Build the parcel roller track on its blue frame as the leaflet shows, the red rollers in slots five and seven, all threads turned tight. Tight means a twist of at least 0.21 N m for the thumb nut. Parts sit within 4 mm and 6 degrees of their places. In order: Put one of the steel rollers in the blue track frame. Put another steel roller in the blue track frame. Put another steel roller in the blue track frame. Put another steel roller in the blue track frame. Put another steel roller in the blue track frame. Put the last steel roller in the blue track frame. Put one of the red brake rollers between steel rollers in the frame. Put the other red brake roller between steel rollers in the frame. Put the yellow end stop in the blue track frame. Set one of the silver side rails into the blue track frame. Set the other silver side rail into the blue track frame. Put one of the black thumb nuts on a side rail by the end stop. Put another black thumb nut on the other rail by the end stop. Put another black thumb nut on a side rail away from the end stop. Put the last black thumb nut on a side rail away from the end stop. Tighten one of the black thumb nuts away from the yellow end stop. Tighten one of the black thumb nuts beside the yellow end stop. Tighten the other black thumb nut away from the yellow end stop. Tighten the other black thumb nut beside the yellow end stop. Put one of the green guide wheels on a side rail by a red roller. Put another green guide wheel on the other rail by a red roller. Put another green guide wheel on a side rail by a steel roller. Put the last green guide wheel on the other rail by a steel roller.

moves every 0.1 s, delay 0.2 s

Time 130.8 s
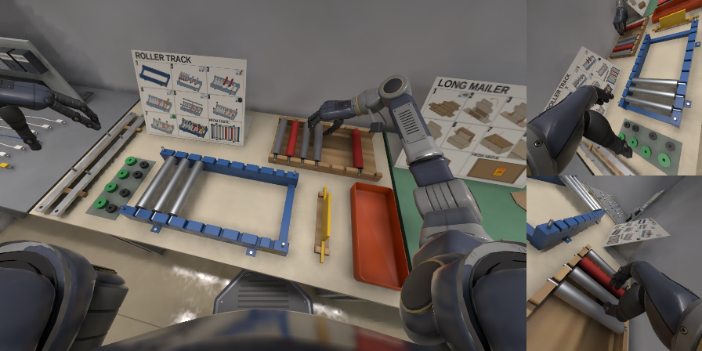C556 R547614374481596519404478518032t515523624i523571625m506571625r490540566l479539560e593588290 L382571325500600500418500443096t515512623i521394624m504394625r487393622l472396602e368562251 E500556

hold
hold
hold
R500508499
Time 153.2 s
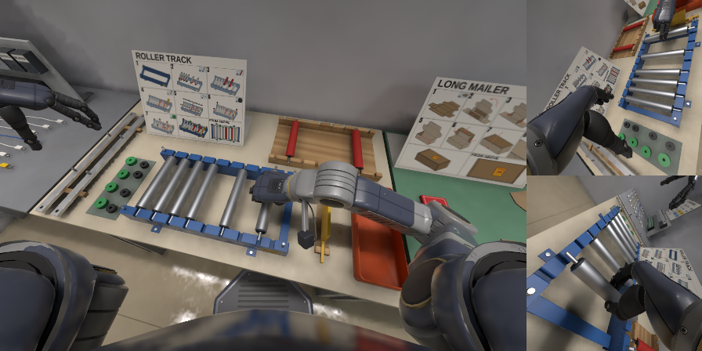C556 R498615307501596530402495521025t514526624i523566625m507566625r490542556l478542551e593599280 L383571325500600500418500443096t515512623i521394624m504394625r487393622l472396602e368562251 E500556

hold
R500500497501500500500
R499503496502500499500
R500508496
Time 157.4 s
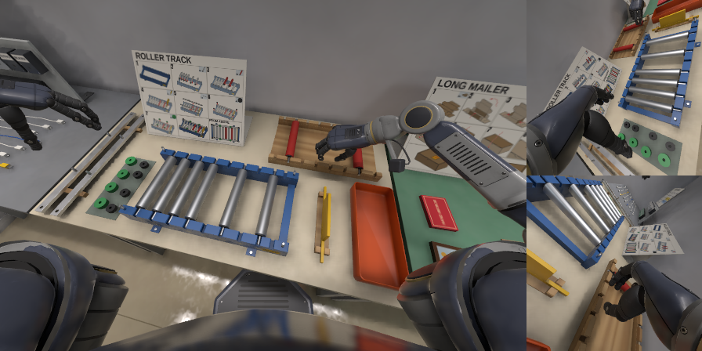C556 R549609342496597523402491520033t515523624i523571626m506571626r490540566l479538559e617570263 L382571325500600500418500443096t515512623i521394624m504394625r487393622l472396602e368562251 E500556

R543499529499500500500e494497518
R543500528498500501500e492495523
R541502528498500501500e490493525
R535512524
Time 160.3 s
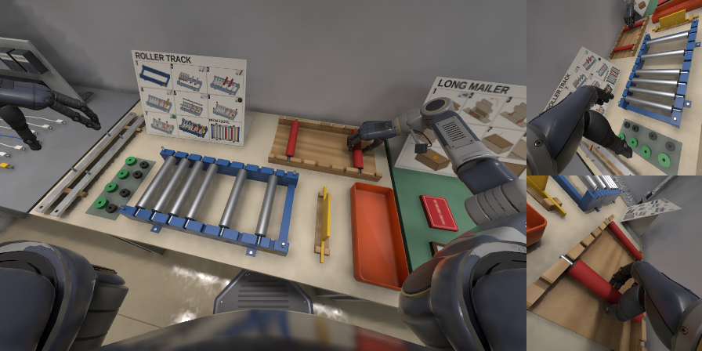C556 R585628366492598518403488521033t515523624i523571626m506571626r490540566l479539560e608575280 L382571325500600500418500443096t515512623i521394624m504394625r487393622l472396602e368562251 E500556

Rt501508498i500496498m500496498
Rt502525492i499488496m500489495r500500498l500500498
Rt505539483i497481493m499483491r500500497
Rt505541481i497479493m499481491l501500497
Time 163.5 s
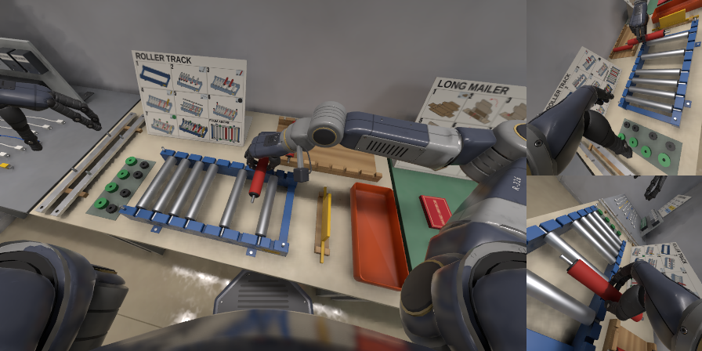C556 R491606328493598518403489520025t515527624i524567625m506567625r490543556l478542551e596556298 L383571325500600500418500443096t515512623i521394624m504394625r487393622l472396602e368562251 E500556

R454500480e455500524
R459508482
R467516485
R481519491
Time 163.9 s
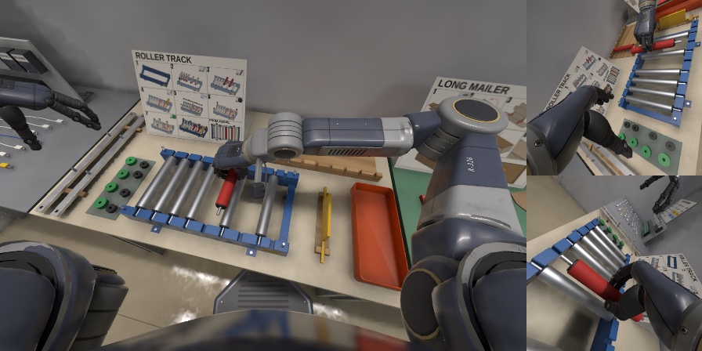C556 R470606320493598518403489520025t515527624i524567625m506567625r490543556l478542551e577554310 L383571325500600500418500443096t515512623i521394624m504394625r487393622l472396602e368562251 E500556

R494519495
R500511498
hold
hold
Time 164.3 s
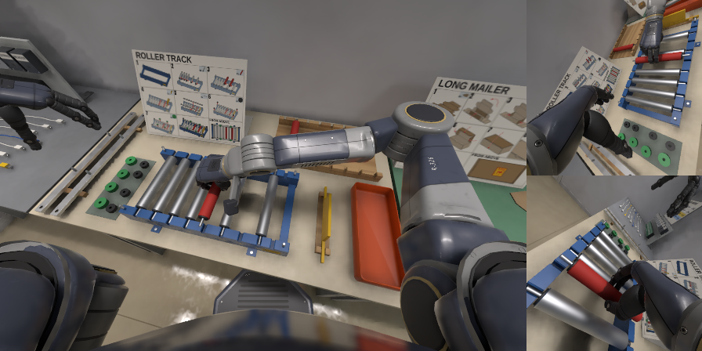C556 R460614315493598517403489521025t515527624i524567625m506567625r490543556l478542551e567560313 L383571325500600500418500443096t515512623i521394624m504394625r487393622l472396602e368562251 E500556

hold
R501501498501500500500
R502504498502501500500
R502508498e499503500
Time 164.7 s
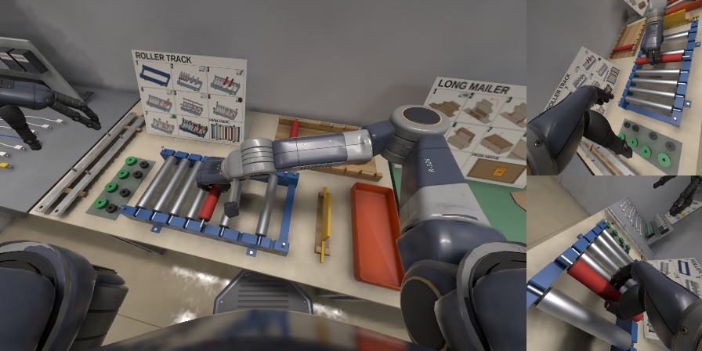C556 R460615315492598518403489521025t515527624i524567625m506567625r490543556l478542551e567561313 L383571325500600500418500443096t515512623i521394624m504394625r487393622l472396602e368562251 E500556

R501512499
R501513499
R501512499
hold
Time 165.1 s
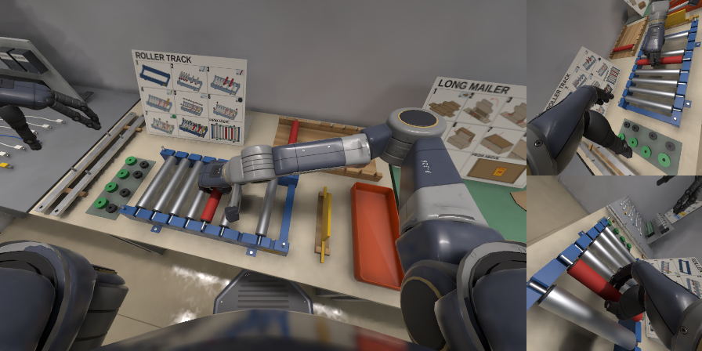C556 R460619315493598519403489521025t515527624i524567625m506567625r490543556l478542551e566563313 L383571325500600500418500443096t515512623i521394624m504394625r487393622l472396602e368562251 E500556

R501501499
hold
hold
Rt502522493i498489497m499490496
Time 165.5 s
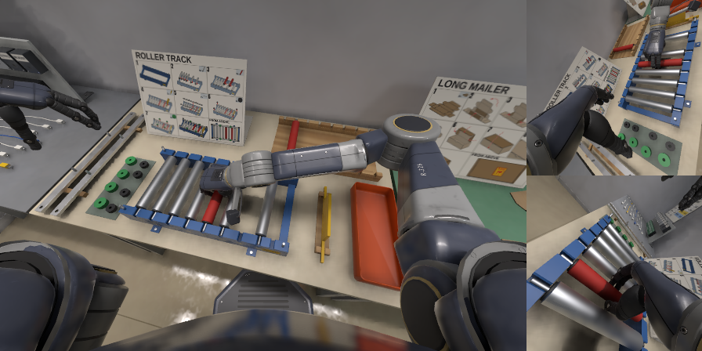C556 R460622315493598519403489521025t515527624i524567625m506567625r490543556l478542551e566566313 L383571325500600500418500443096t515512623i521394624m504394625r487393622l472396602e368562251 E500556

R501500499t500499500i500499500m500499500
Rt500498500i500501500m500501500
R501497499t500498500i500503500m500503500
R502486499t500497500i500504500m500504500
R503472502
R513468512i500501500m500501500r500499502l500499501e514474498
R524472522i500499500m500499500r500496504l501497503
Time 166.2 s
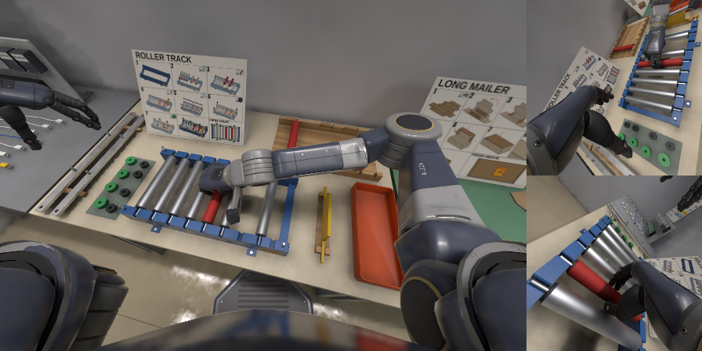C556 R460620315493598519403489521031t515524624i524570625m506570625r490543556l478542551e567564313 L383571325500600500418500443096t515512623i521394624m504394625r487393622l472396602e368562251 E500556

R533484531t500501500m500499500r500499505l500499504
R539495537499499500500r500499503l500499503
R540499539r500500506l500499506
R539500538
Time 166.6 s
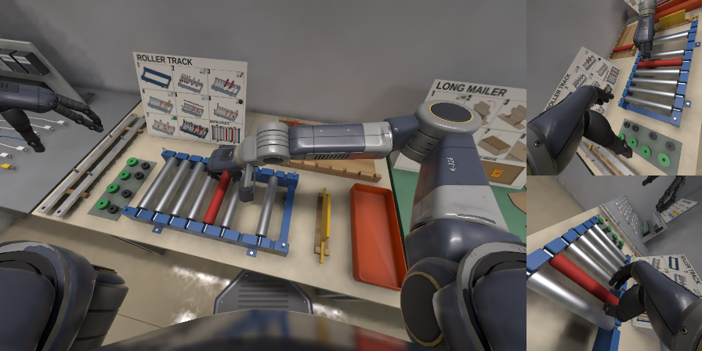C556 R469611325493598519403489521034t515522624i524571626m506571625r490540559l478540553e577557311 L383573325500600500418500443096t515512623i521394624m504394625r487393622l472396602e368563251 E500556

R539500538r500499505
R539499538r500500502
R539500538l501500501
R540500538
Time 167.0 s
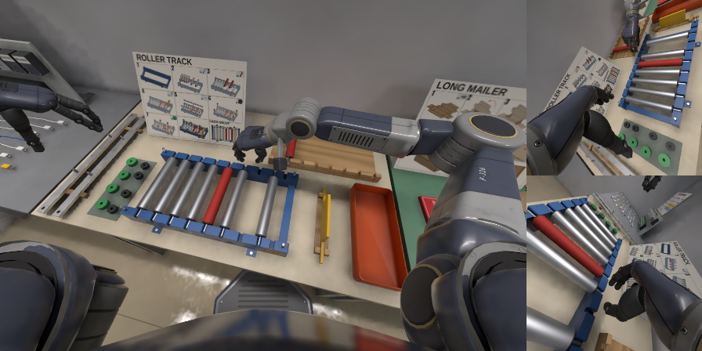C556 R486610342492598519403489521033t515523624i524571626m506571625r490540565l478539559e589559303 L383572325500600500418500443096t515512623i521394624m504394625r487393622l472396602e368563250 E500556

R540500538e506509495
R539500538e501507499
R539499538500500500500e497507502
R539501537e494506504
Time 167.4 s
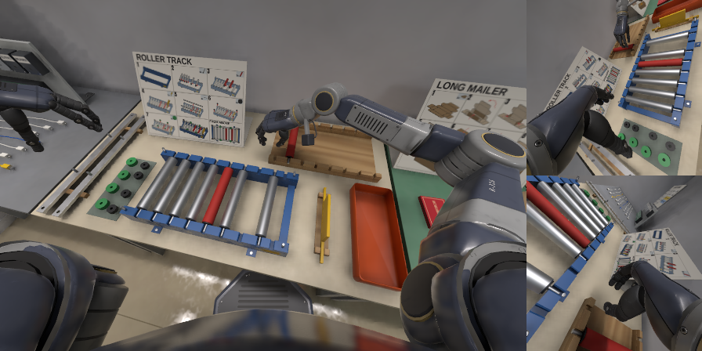C556 R503610359492598518403489521033t515523624i524571626m506571625r490540566l479539560e594564299 L382571325500600500418500442096t515512623i521394624m504394625r487393622l472396602e368563251 E500556

R535511533500499500500
R528520527
R516525515
R507522505
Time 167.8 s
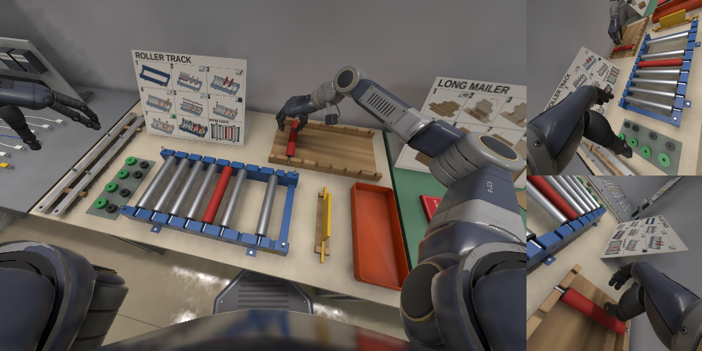C556 R520611376492598518403488520033t515523624i524571626m506571625r490540566l479539560e592567300 L382571325500600500418500443096t515512623i521394624m504394625r487393622l472396602e368562251 E500556

R502513500
hold
hold
R501499499
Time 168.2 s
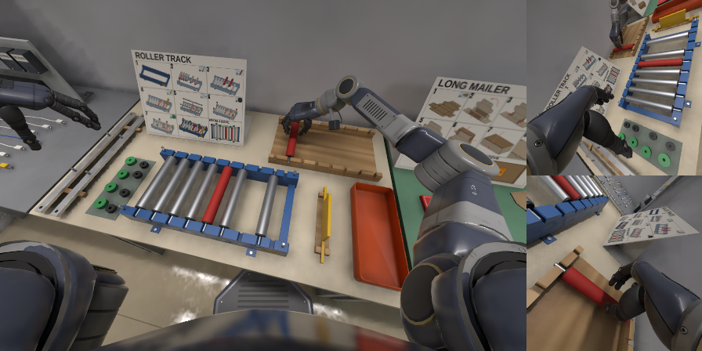C556 R524620380492598518403488520033t515523624i524571626m506571625r490540566l479539560e590572300 L383571325500600500418500443096t515512623i521394624m504394625r487393622l472396602e368562250 E500556

hold
hold
hold
R502499499
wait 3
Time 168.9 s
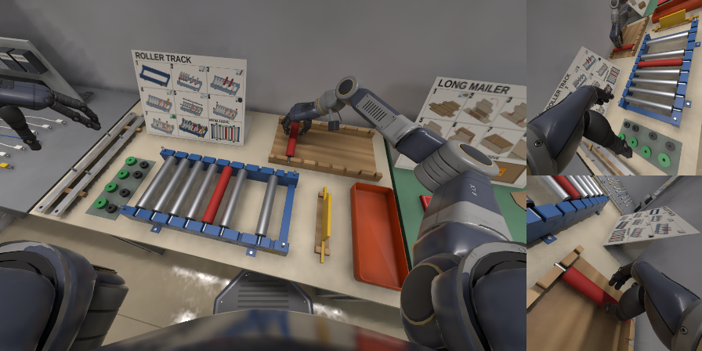C556 R524620380492598518403489520033t515523624i524571626m506571625r490540566l479539560e590572300 L383571325500600500418500443096t515512623i521394624m504394625r487393622l472396602e368562251 E500556

R500508499500501500500
R500517499e497505501
R500519499
R500515499500500500500
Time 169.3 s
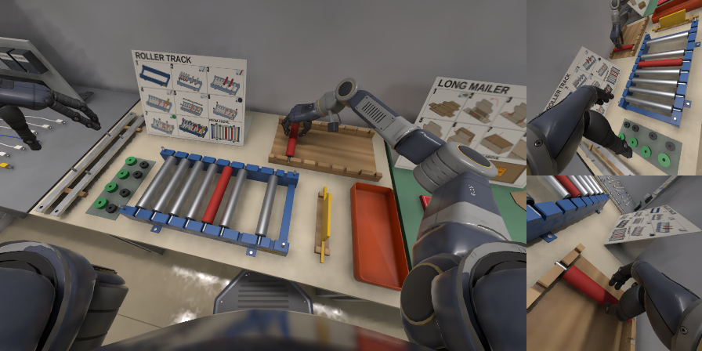C556 R524622380492598518403489521033t515523624i524571625m506571625r490540566l479539560e590573300 L383571325500600500418500443096t515512623i521394624m504394625r487393622l472396602e368562251 E500556

R501509499
R501502499
hold
hold
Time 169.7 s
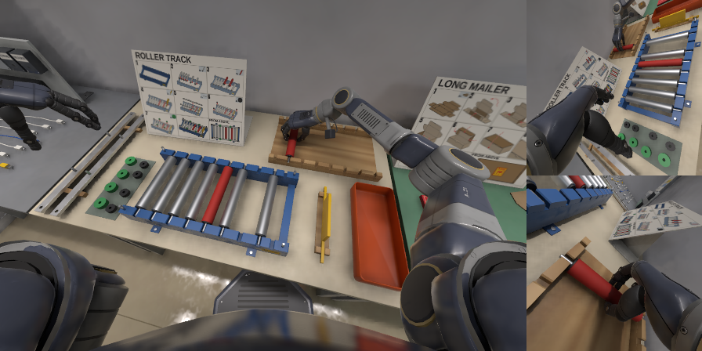C556 R524628380493598518403489521033t515523624i524571626m506571625r490540566l479539560e589575300 L383571325500600500418500443096t515512623i521394624m504394625r487393622l472396602e368562251 E500556

Rt500504500i500495500m500496500
R500500499t500505500m500495500
Ri500494500m500495500
R501500499t501507499i499496499m500497499
Rt502524492i498488496m500490495r500500498l500501498
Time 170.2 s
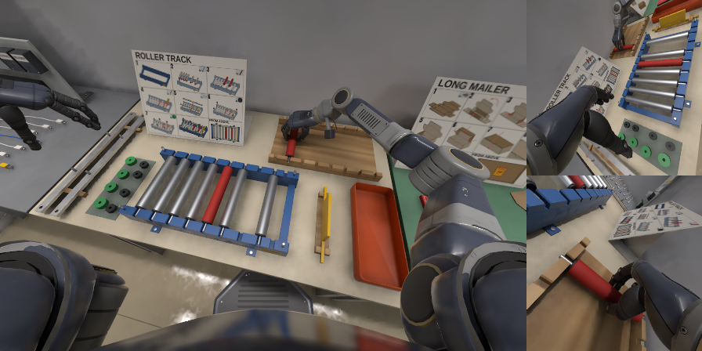C556 R524628380493598518403489521028t515524625i524568626m506568626r490540566l479539560e589575300 L383571325500600500418500443096t515512623i521394624m504394625r487393622l472396602e368562251 E500556

Rt504538484i497481493m499483492r500500497l501500497
Rt505541481i497479492m499481491
Rt505541481i497478492m499480492r500500497l501500497
Ri498477492r500500497
R501497499l500500497
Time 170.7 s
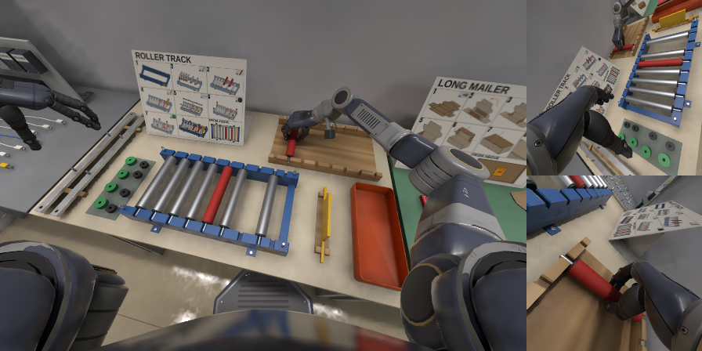C556 R524628380493598518403489521025t515527624i523567625m506567625r490540563l479539557e588575300 L383571325500600500418500443096t515512623i521394624m504394625r487393622l472396602e368562251 E500556

R501486499m499480491r500500497l500500498
R500471499
R499458496r500501497l500501498e506478502
R496452489e508475501
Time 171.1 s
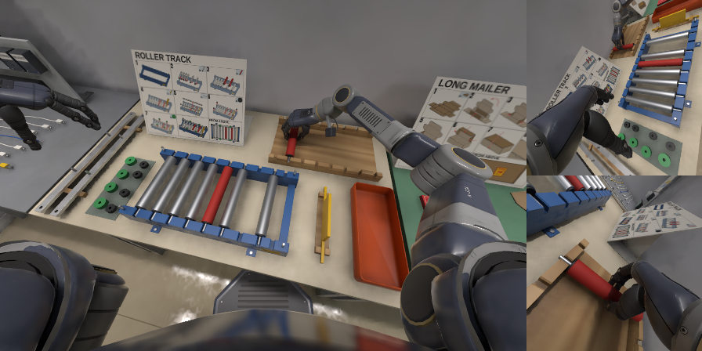C556 R524624380493598518403489521025t515527624i525567626m506567625r491540560l479539554e589575300 L383571325500600500418500443096t515512623i521394624m504394625r487393622l472396602e368562250 E500556

R489460477e513480494
R481474464r499501498l500501499e515485491
R477488456
R476495453
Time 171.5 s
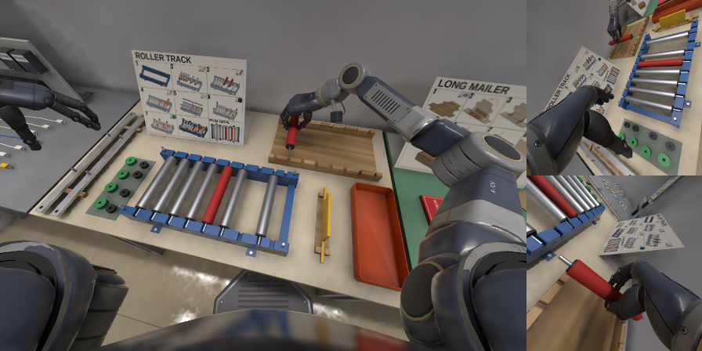C556 R520607373493598518403489521025t515527624i525567626m506567625r491541558l479540552e593565299 L383571325500600500418500443096t515512623i521394624m504394625r487393622l472396602e368562250 E500556

R476498453e510495491
R475499453r500502499l500501499e509490493
R475499453e504489497
R475499452e502489499
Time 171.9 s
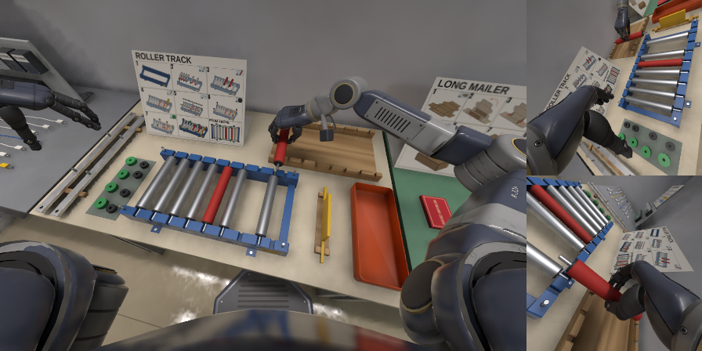C556 R509606353493598518403489521025t515527624i525567626m506567625r490542556l478541551e600562294 L383571325500600500418500443096t515512623i521394624m504394625r487393622l472396602e368562251 E500556

R475498453e499487502
R475499453e495486506
R475499453e492487509
R476501453e486491512
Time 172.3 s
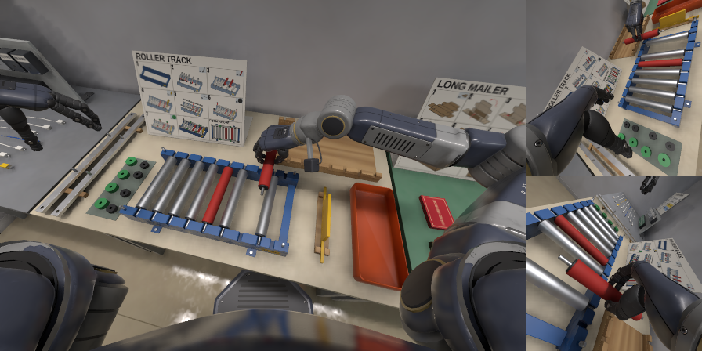C556 R498606333493598518403489521025t515527624i525567626m506567625r490543556l478542551e601557293 L383571325500600500418500443096t515512623i521394624m504394625r487393622l472396602e368563251 E500556

R478507457
R482515464
R489519478
R496520490
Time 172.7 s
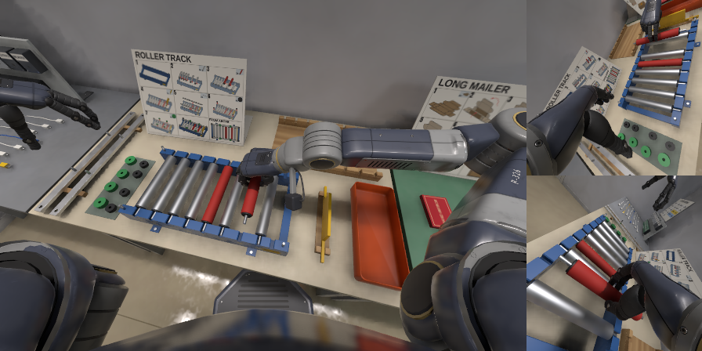C556 R488608314493598518403489520025t515527624i525567626m506567625r490543556l478542551e596552299 L383570325500600500418500443096t515512623i521394624m504394625r487393622l472396602e368562251 E500556

R500512497
R501503499
hold
hold
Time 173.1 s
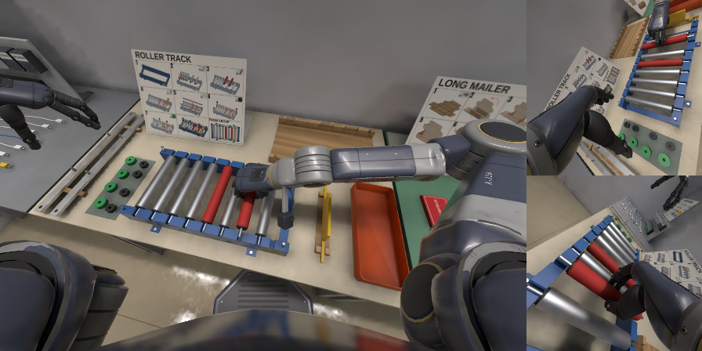C556 R485614310493598518403489521025t515527624i525567626m506567625r490543556l478542551e593559301 L383570325500600500418500443096t515512623i521394624m504394625r487393622l472396602e368562251 E500556

R501501499501501500500
R501505499501502500500
R501509499501502500500t506541480
R501513499
R501514499e499508499
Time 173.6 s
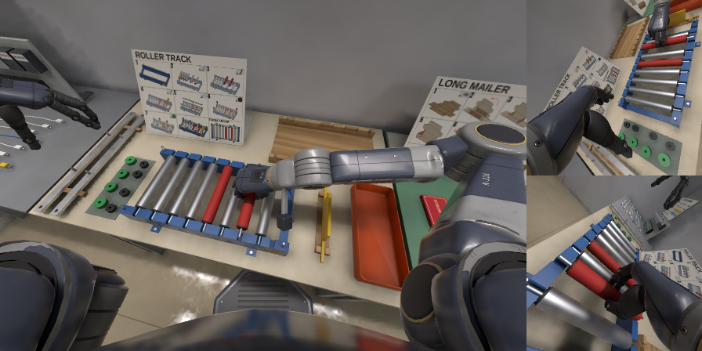C556 R485616310493598518403489522025t515527624i525567626m506567625r490543556l478542551e592561301 L383570325500600500418500443096t515512623i521394624m504394625r487393622l472396602e368562251 E500556

R501511499
R501506498
hold
hold
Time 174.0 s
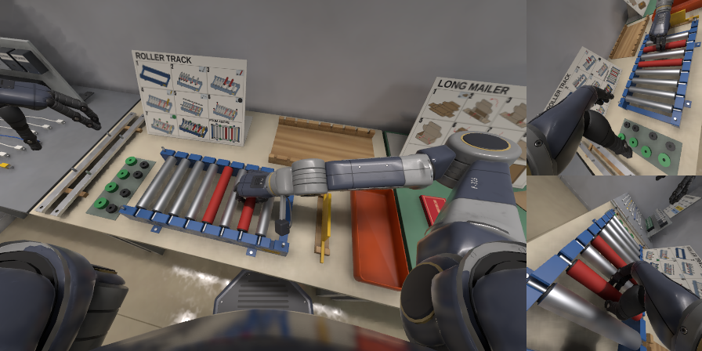C556 R485622310493598519403489523025t515527624i525567626m506567625r490543556l478542551e592566300 L383571325500600500418500443096t515512623i521394624m504394625r487393622l472396602e368562251 E500556

R501501499t505532488i496482494m500485494
R501500499t502511497i499494498m500495498
Rt500499500i500501500m500501500
R501498499t500498500i501502500m499502500
R501488499t500497500i501503500m499503500
R502475499t500497500i500504500m500504500
R509465497499500500500t500496500i500502500m500502500r500499501l500499501
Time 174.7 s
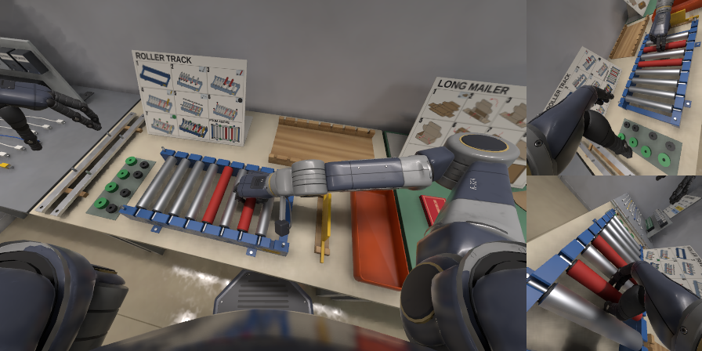C556 R485622310493598519403489523029t515525624i525569626m506569625r490543556l478542551e592566300 L383571325500600500418500443096t515512623i521394624m504394625r487393622l472396602e368562251 E500556

R518463495498500499500t500498500i499501500m501500500r500499502
R531474492497499499500t501500500i499499500m500499500r500498506l500499504e528470475 Le500500501
R543488490496499499500t500501500r500499504l501497505
R549496490495500498500r500498507l501498506
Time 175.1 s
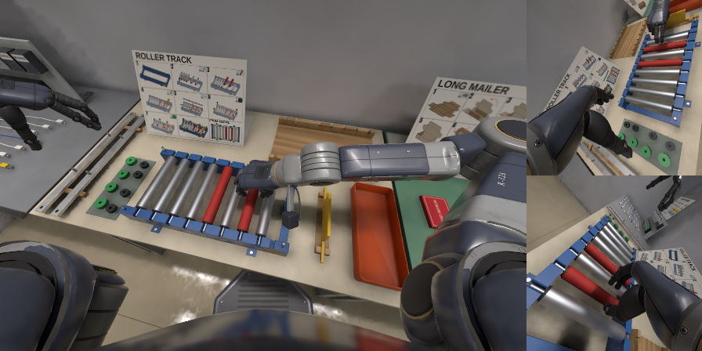C556 R489609309494598518403490523035t515521624i525572626m506572625r490542556l478541551e596555298 L383571325500600500418500443096t515512623i521394624m504394625r487393622l472396602e368562251 E500556

R550498489495500498500t500501500r500499505l501500503
R549499489495500498500l500501503
R549499489495499498500r500500502l500500502e524506442
R549499489494499498500e518508442
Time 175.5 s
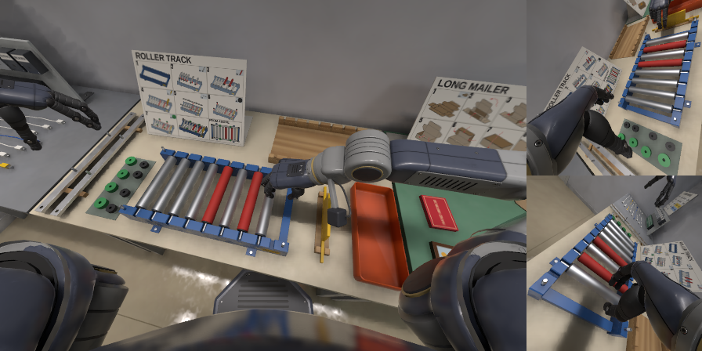C556 R509605305496599511403493523034t515522624i524571626m506571625r490540564l479539557e613550278 L383571325500600500418500443096t515512623i521394624m504394625r487393622l472396602e368562251 E500556

R548501490494500498500e512510446
R544508491495500498500e507513453
R537516492496499498500e503511464
R523520495
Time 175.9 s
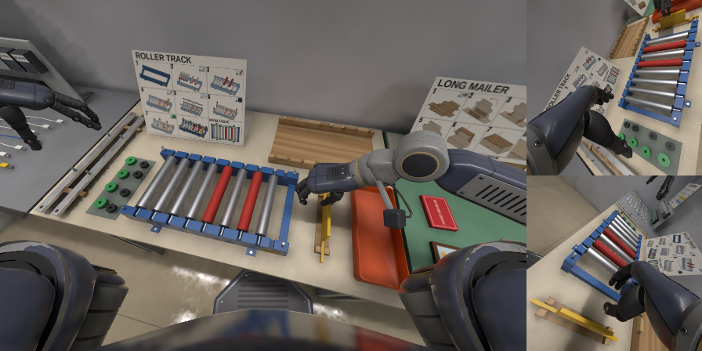C556 R530605300498600504403497523033t515523624i524571626m506571625r490540566l478539559e621553252 L382571325500600500418500443096t515512623i521394624m504394625r487393622l472396602e368562251 E500556

R510519498
R503512499
hold
hold
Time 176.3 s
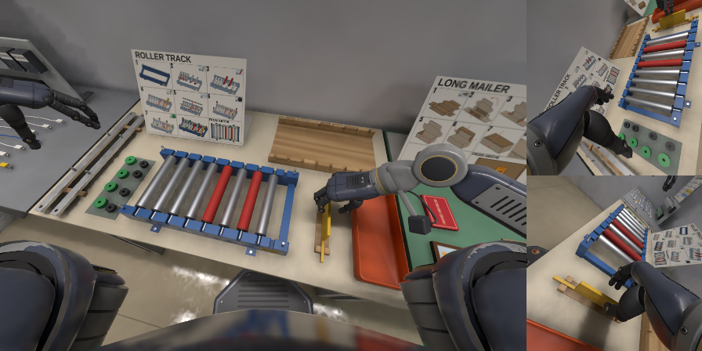C556 R541612298500600500402499522033t515523624i524571626m506571625r490540566l478539559e622558241 L382570326500600500418500443096t515512623i521394624m504394625r487393622l472396602e368562251 E500556

hold
R501509499t500505500i500494500m500495500
R501519499
R500520499m500495500
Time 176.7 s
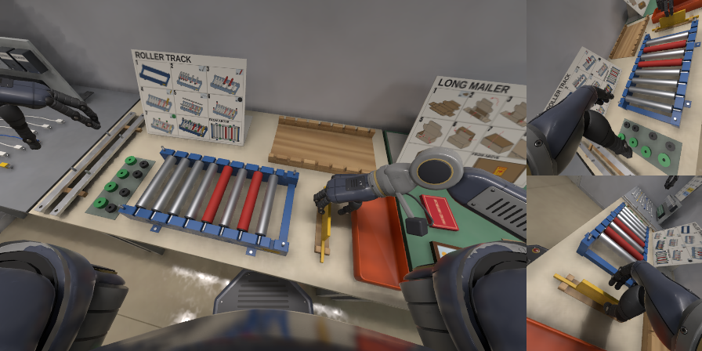C556 R541614298500600500402500522033t515523624i524571626m506571625r490540566l478539559e622558240 L382570325500600500418500443096t515512623i521394624m504394625r487393622l472396602e368562251 E500556

R500516499t500504499i499497499
R500509499t501511497i499494498m500495498r500500498l501501498
Rt500502500i499499500m500499500r500500501l501500500
R501500499t500506499i500497500m500497499r500500498l501500499
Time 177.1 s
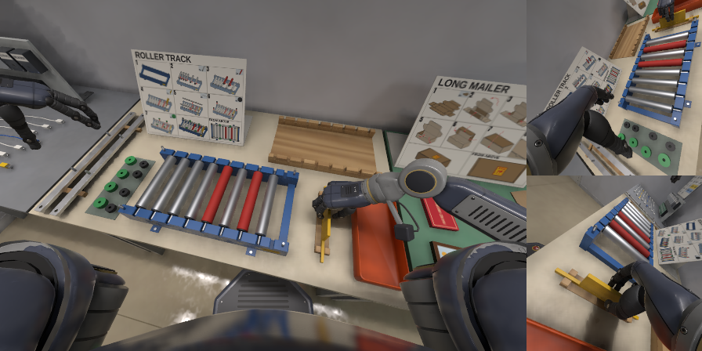C556 R541622297500600500402500522021t515529624i524564625m506565625r490540566l478539559e621563240 L382570325500600500418500443096t515512623i521394624m504394625r487393622l472396602e368562251 E500556

Rt499494502i500504501m500502501r500500501l500500502e500496501
Rl500500501
Rt500495501
hold
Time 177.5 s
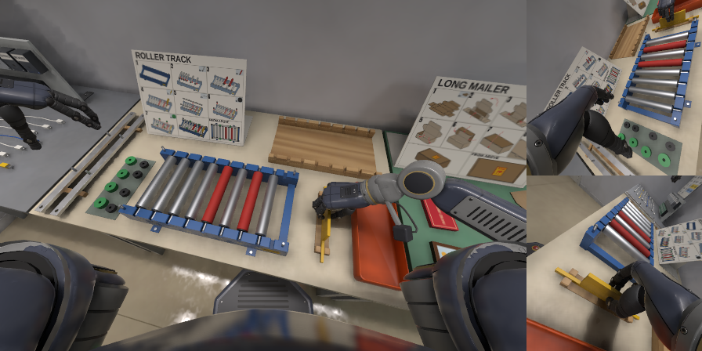C556 R541622297500600500402500522016t515532624i523563625m506564625r490540565l479539559e621563240 L383571325500600500418500443096t515512623i521394624m504394625r487393622l472396602e368562251 E500556

hold
Rt500505500i500495500m500496500
hold
Ri500495500m500495500
Rt500504500i500495500m500495500
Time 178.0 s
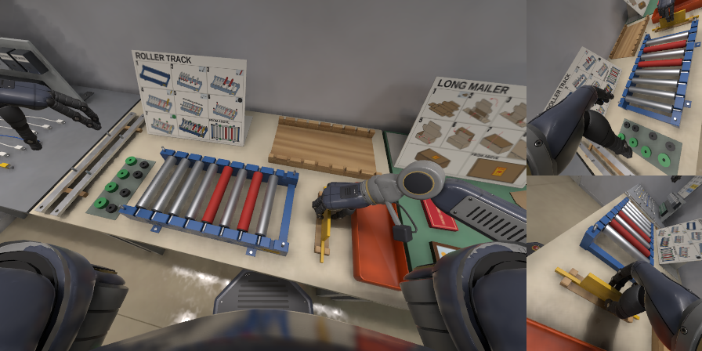C556 R541622297500600500402500522018t515530624i523563626m506563625r490540566l479539559e622563240 L382571325500600500418500443096t515512623i521394624m504394625r487393622l472396602e368562251 E500556

Rt500504500i500495500m500495500
Rt500504500i500495500m500495500
Rt500504500i500494500m500495500
Rt500501500i500499500m500499500
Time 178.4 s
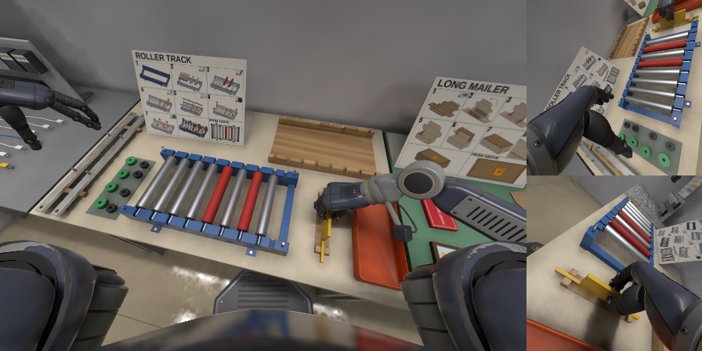C556 R541622297500600500402500522007t515535624i523557626m506557625r490540566l479539559e622563240 L382571325500600500418500443096t515512623i521394624m504394625r487393622l472396602e368562251 E500556

Rt500507497i500497498m500498498r500500499l500500499
Rt501513495i499495497m500496497r500500497l500500497
Rt501515495i499493497m500494497l501500497
Rr500500497
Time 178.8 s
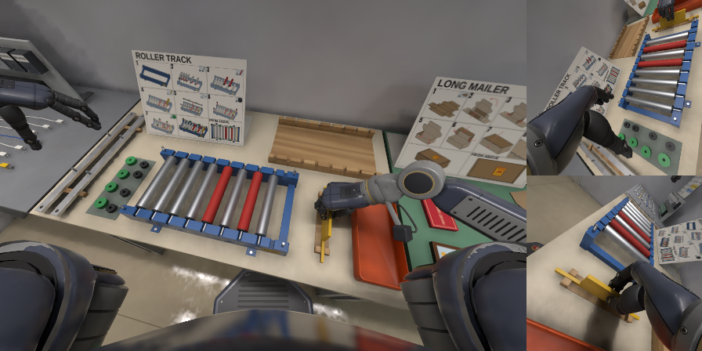C556 R541622297500600500402500522005t515536624i524556625m506556625r490540565l479539559e622563241 L382571325500600500418500443096t515512623i521394624m504394625r487393622l472396602e368562251 E500556

Rr500500497l501501498
Rl500500498
R500495499i498493497r500500497l500500498
R500487499r500500497l500500498
R500477499
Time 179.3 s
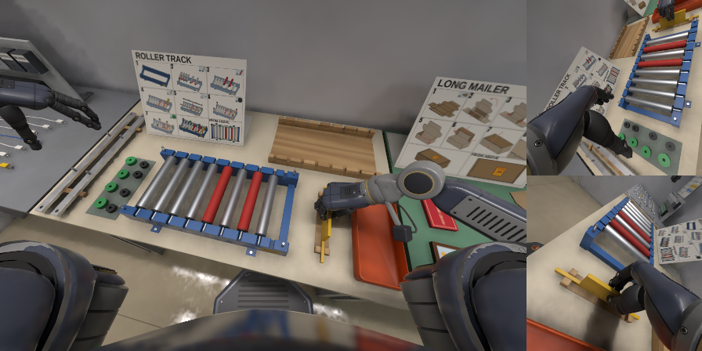C556 R541623297500600500403500522003t515537624i524556625m507556625r490540561l479540555e622563240 L382571325500600500418500443096t515512623i521394624m504394625r487393622l472396602e368562251 E500556

R500468499t502513496r500501498l500501498
R499463499e501480503
R498460500
R490463502m499493497r499501498l500501499
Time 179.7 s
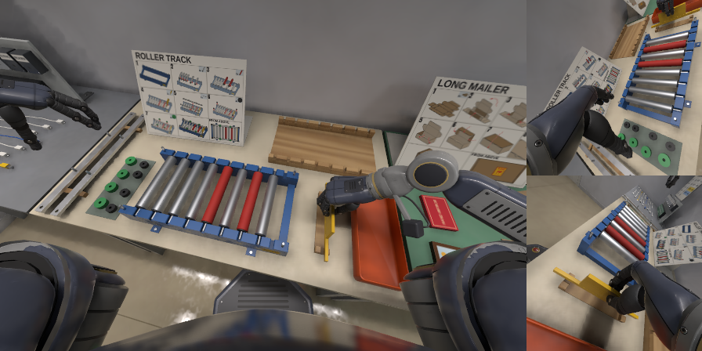C556 R541613297500600500403500522003t515537624i524556625m507556625r490540558l479540553e622559240 L382571325500600500418500443096t515512623i521394624m504394625r487393622l472396602e368562251 E500556

R478470504
R469481506e495479540
R463492508r500502499l500501499e491479547
R461499509e486481550
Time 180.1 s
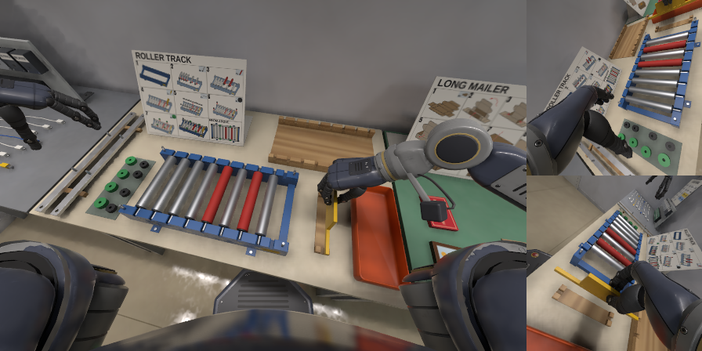C556 R536598299500600500402500522003t515537624i524556625m506556625r490541557l478541552e622550247 L382570325500600500418500443096t515512623i521394624m504394625r487393622l472396602e368562251 E500556

R460501508e481486551
R462501508e480499549
R465502507e478502544
R474506505
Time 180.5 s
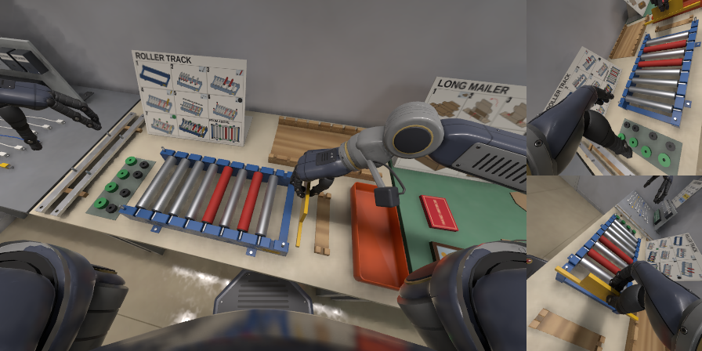C556 R519596302501600500402501522003t516537624i524556625m506556625r490543556l478542551e616542269 L383571325500600500418500443096t515512623i521394624m504394625r487393622l472396602e368562251 E500556

R485511502
R495510500
hold
R501500499
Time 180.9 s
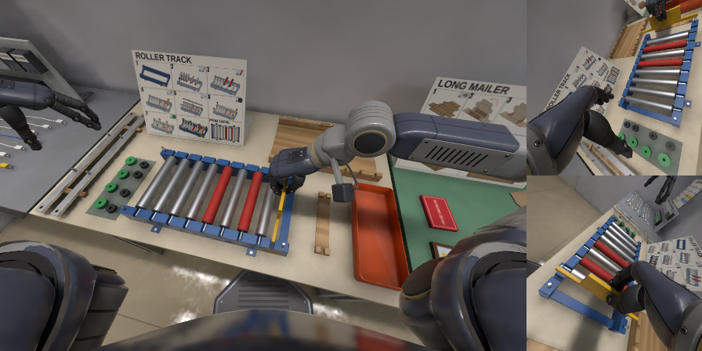C556 R507600305501600500402501522003t516537624i524556625m506556625r490543556l478542551e608543283 L383571325500600500418500443096t515512623i521394624m504394625r487393622l472396602e368562251 E500556

hold
hold
hold
R500506499501499498500
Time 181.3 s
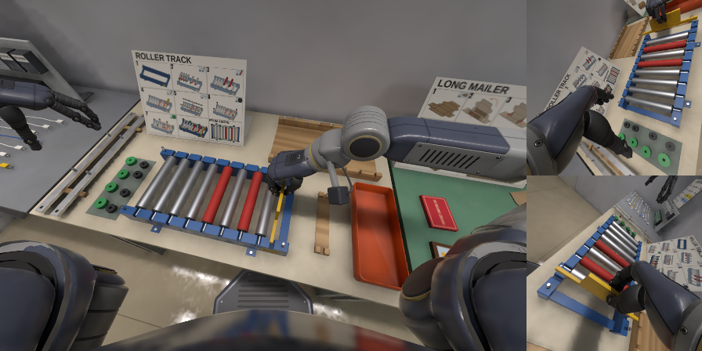C556 R506601305500600500402500522003t516537624i524556625m506556625r490543556l478542551e608543284 L383571325500600500418500443096t515512623i521394624m504394625r487393622l472396602e368562251 E500556

R500514499502498497500
R500515499
R500511499
R501507498
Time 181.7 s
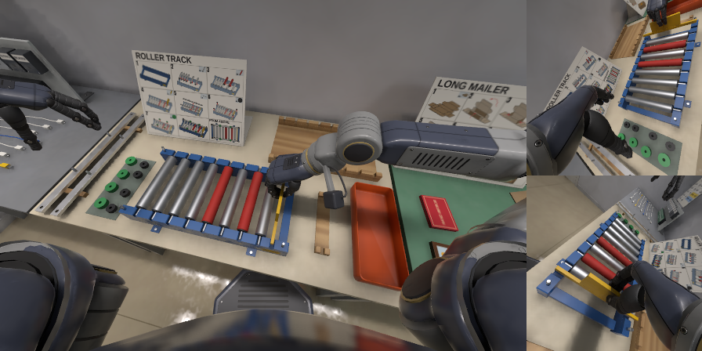C556 R506605305503600502402502520003t516537624i524556625m506556625r490543556l478542551e607543286 L383571325500600500418500443096t515512623i521394624m504394625r487393622l472396602e368562251 E500556

R501505498
R501506499e499500501
R500507499
R501508499
